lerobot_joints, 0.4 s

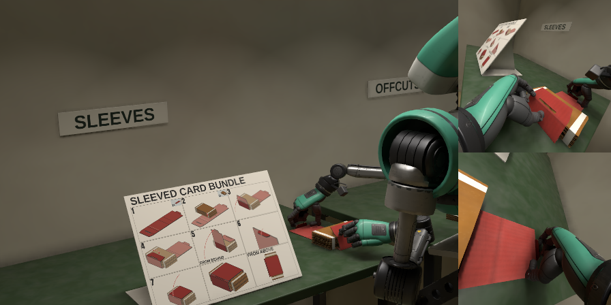R joints 57 20 -51 67 58 -53 -32, 634 -56 -2, 16 -6 -99, 52 85 4, 19, tips 17 25 104, 16 75 108, 6 44 72, -10 41 65, -22 39 58. L joints 11 10 -67 106 -72 -94 138, 410 -7 43, 86 -16 -49, -35 -88 -32, 23, tips 15 -21 125, 14 -74 125, 6 -44 74, -10 -40 66, -21 -39 59. Torso joints 231. Base. Camera -623 1305 634, 75 -63 -20, -65 -76 -4
{"right_j1.pos": 56.7, "right_j2.pos": 20.2, "right_j3.pos": -50.8, "right_j4.pos": 67.3, "right_j5.pos": 57.8, "right_j6.pos": -53.5, "right_j7.pos": -32.5, "right_grip.pos": 20, "right_thumb_x.pos": 17.0, "right_thumb_y.pos": 25.2, "right_thumb_z.pos": 104.3, "right_index_x.pos": 16.2, "right_index_y.pos": 75.4, "right_index_z.pos": 107.7, "right_middle_x.pos": 6.0, "right_middle_y.pos": 43.6, "right_middle_z.pos": 72.5, "right_ring_x.pos": -9.8, "right_ring_y.pos": 40.6, "right_ring_z.pos": 64.5, "right_little_x.pos": -21.7, "right_little_y.pos": 39.3, "right_little_z.pos": 58.4, "left_j1.pos": 11.3, "left_j2.pos": 9.8, "left_j3.pos": -67.3, "left_j4.pos": 105.9, "left_j5.pos": -71.9, "left_j6.pos": -94.1, "left_j7.pos": 138.3, "left_grip.pos": 24, "left_thumb_x.pos": 14.8, "left_thumb_y.pos": -20.8, "left_thumb_z.pos": 124.9, "left_index_x.pos": 13.7, "left_index_y.pos": -74.0, "left_index_z.pos": 125.1, "left_middle_x.pos": 6.3, "left_middle_y.pos": -43.6, "left_middle_z.pos": 74.4, "left_ring_x.pos": -9.8, "left_ring_y.pos": -39.9, "left_ring_z.pos": 65.6, "left_little_x.pos": -21.3, "left_little_y.pos": -39.2, "left_little_z.pos": 59.4, "t1.pos": 231.1, "forward.pos": 0.0, "left.pos": 0.0, "turn_left.pos": 0.0}

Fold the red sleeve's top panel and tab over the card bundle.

{"right_j1.pos": 56.0, "right_j2.pos": 20.2, "right_j3.pos": -50.9, "right_j4.pos": 66.5, "right_j5.pos": 58.4, "right_j6.pos": -52.6, "right_j7.pos": -33.9, "right_grip.pos": 25, "right_thumb_x.pos": 16.0, "right_thumb_y.pos": 19.8, "right_thumb_z.pos": 106.3, "right_index_x.pos": 16.3, "right_index_y.pos": 73.8, "right_index_z.pos": 107.0, "right_middle_x.pos": 6.0, "right_middle_y.pos": 43.7, "right_middle_z.pos": 72.0, "right_ring_x.pos": -9.8, "right_ring_y.pos": 40.7, "right_ring_z.pos": 64.0, "right_little_x.pos": -21.0, "right_little_y.pos": 39.3, "right_little_z.pos": 57.8, "left_j1.pos": 12.9, "left_j2.pos": 15.9, "left_j3.pos": -68.6, "left_j4.pos": 109.9, "left_j5.pos": -71.5, "left_j6.pos": -88.6, "left_j7.pos": 134.6, "left_grip.pos": 25, "left_thumb_x.pos": 15.4, "left_thumb_y.pos": -21.0, "left_thumb_z.pos": 124.4, "left_index_x.pos": 12.3, "left_index_y.pos": -74.3, "left_index_z.pos": 125.4, "left_middle_x.pos": 6.2, "left_middle_y.pos": -43.9, "left_middle_z.pos": 74.3, "left_ring_x.pos": -9.9, "left_ring_y.pos": -39.7, "left_ring_z.pos": 64.9, "left_little_x.pos": -21.0, "left_little_y.pos": -39.3, "left_little_z.pos": 59.5, "t1.pos": 230.7, "forward.pos": -0.1, "left.pos": 0.0, "turn_left.pos": 0.0}
